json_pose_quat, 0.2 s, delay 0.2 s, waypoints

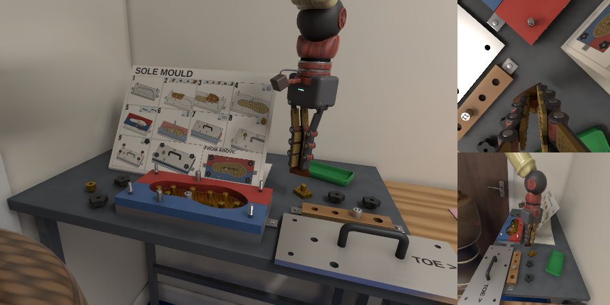R 606 -295 99, 0 0 -100, 76 65 0, 9. Camera 17 -252 320, 92 19 -35, 21 -98 3
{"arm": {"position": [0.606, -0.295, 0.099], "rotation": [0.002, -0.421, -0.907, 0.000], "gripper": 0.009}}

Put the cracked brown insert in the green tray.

{"arm": {"position": [0.694, -0.337, 0.077], "rotation": [-0.002, -0.418, -0.908, 0.001], "gripper": 0.000}}
